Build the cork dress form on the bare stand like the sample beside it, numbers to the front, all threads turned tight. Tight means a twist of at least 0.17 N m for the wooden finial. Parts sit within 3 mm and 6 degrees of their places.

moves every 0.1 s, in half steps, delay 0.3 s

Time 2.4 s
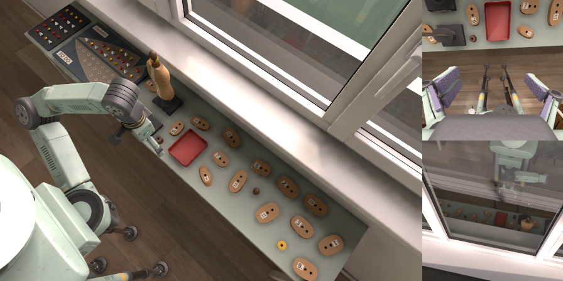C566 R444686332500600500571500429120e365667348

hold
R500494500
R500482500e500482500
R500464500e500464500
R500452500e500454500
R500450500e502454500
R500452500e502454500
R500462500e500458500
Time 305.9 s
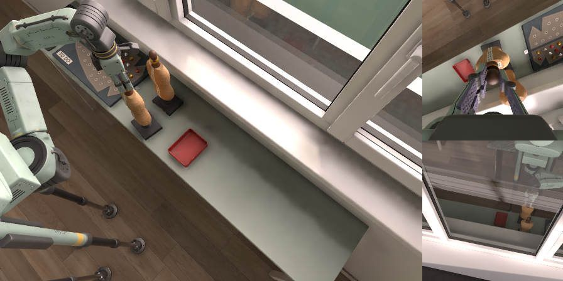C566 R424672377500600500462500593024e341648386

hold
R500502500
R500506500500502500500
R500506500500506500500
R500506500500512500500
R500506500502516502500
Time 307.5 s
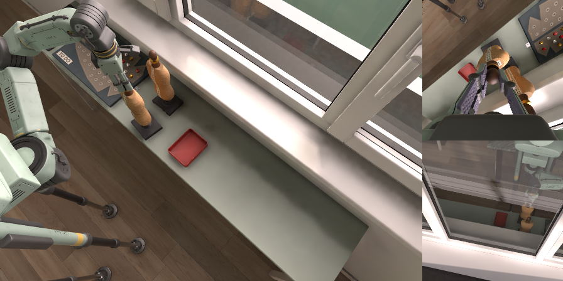C566 R424672377501600499480501598022e343651388

R498506500502504502512
hold
R498506500
hold
hold
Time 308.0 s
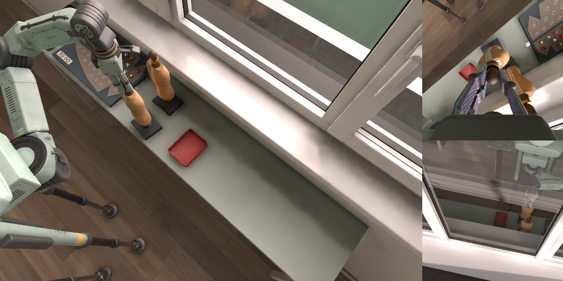C566 R424673377500600499482501598025e343651388

R500484500
R500460500
R493450489500496500500e501470486
R482456476500488500500e486464477
R463470457500478500500e462466469
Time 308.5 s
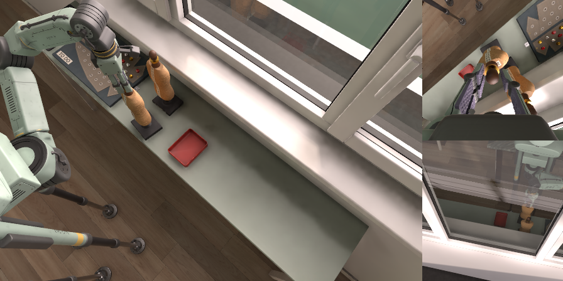C566 R424671377500600500483500598035e344651388

R445484437500468500535e443472463
R436494427500462500500e446494474
R436498425500462500500e457508485
R443498435498466500500e465510487
R454498448498472502500e471504488
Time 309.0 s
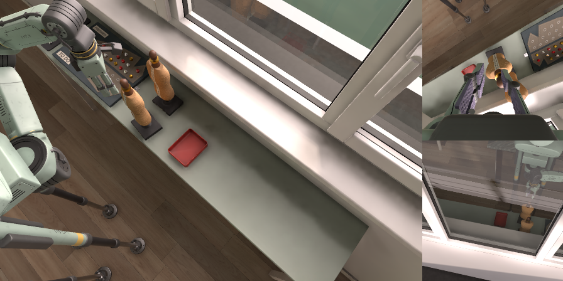C566 R412662364500600501461500592038e334643380

R471498468498482502500e483500491
R489500487
hold
hold
hold
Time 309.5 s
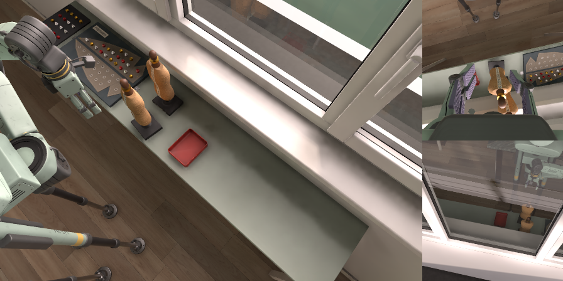C566 R402661352500600501443500582070e328644378

hold
hold
hold
hold
hold
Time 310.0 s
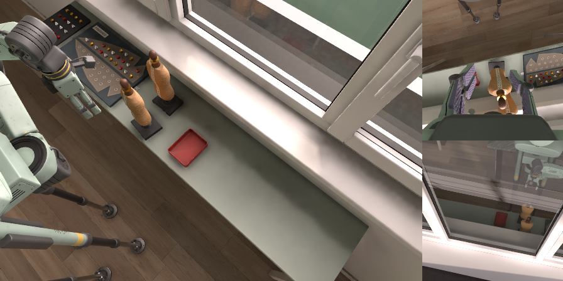C566 R403661352500600500443500582070e328644378

hold
hold
hold
hold
hold
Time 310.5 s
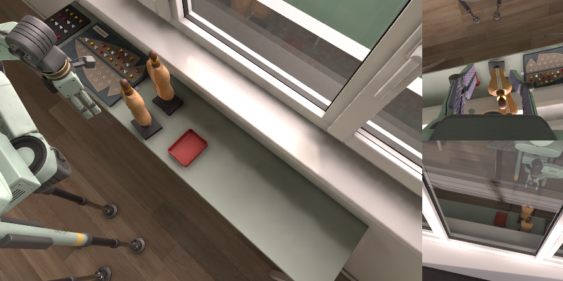C566 R403661352500600500443500582070e328644378

done
